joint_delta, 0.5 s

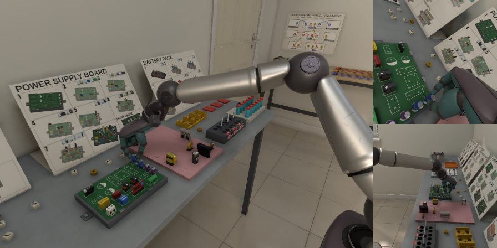R joints 19 50 51 70 -30 39 -13, 694 170 836, 2 1 -100, 78 62 3, 4, tips 15 33 124, 16 58 125, 7 45 63, -11 42 56, -22 42 51. Torso joints 482. Base. Camera 182 515 1251, 58 -68 -45, -76 -65 2

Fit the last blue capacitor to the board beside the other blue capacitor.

R497510501487505511499496t501512496i502488496m500500501r500500500l501500501 B500500500
